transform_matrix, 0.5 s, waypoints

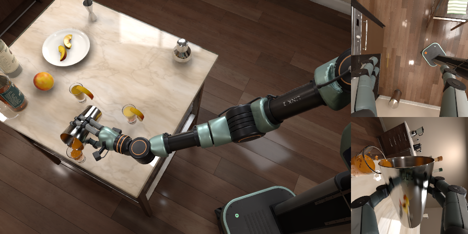R 738 -474 128, 76 -62 -19, -2 -31 95, 66, tips 0 -44 145, 12 40 147, -12 39 147. L 306 329 517, 24 -8 -97, -64 -76 -9, 126, tips 0 75 145, 12 -74 147, -12 -74 147. Camera 561 -21 1039, -14 -41 -90, -96 29 1
right matrix: 0.650 -0.017 0.760 0.738 0.719 -0.311 -0.622 -0.474 0.247 0.950 -0.190 0.128; gripper: 0.066; thumb: 0.000 -0.044 0.145; index: 0.012 0.040 0.147; middle: -0.012 0.039 0.147
left matrix: 0.733 -0.638 0.236 0.306 -0.640 -0.764 -0.079 0.329 0.231 -0.093 -0.968 0.517; gripper: 0.126; thumb: 0.000 0.075 0.145; index: 0.012 -0.074 0.147; middle: -0.012 -0.074 0.147

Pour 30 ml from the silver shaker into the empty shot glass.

right matrix: 0.601 -0.146 0.786 0.730 0.651 -0.482 -0.587 -0.482 0.464 0.864 -0.195 0.125; gripper: 0.051; thumb: 0.000 -0.009 0.137; index: 0.012 0.010 0.140; middle: -0.012 0.010 0.140
left matrix: 0.732 -0.638 0.238 0.306 -0.640 -0.764 -0.079 0.329 0.232 -0.094 -0.968 0.517
